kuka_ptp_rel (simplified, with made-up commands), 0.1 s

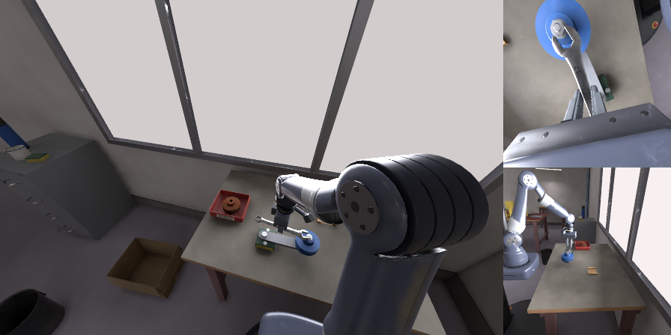R joints -25 26 100 0 54 -57, 409 162 115, -1 -1 -100, -99 14 1, 17. Torso joints 468. Base. Camera 24 177 706, 75 21 -62, 27 -96 0

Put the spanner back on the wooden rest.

PTP_REL {A1 1.22, A2 -0.67, A3 -0.82, A4 -0.13, A5 1.31, A6 -1.35}
GRIP(0.2)
